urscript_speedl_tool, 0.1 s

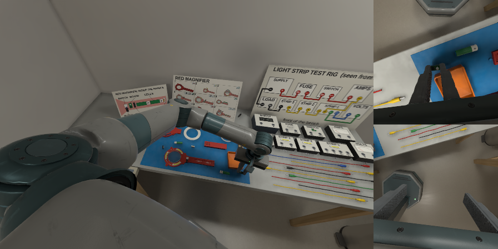R 571 325 20, 0 100 0, 84 0 -55, 128. L 278 719 292, 0 100 0, -92 0 38, 19. Base. Head 33 50. Camera 755, 0 77 64, 100 0 0

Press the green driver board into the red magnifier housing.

speedl(in_tool([0.000, 0.000, 0.000, 0.00, 0.00, 0.00]), a=5) # right
rq_move(0) # right
speedl(in_tool([0.056, 0.223, -0.050, 0.00, 0.00, 1.12]), a=5) # left
rq_move(231) # left
set_base([0.000, 0.000, 0.00])
set_head([0.00, 0.00])
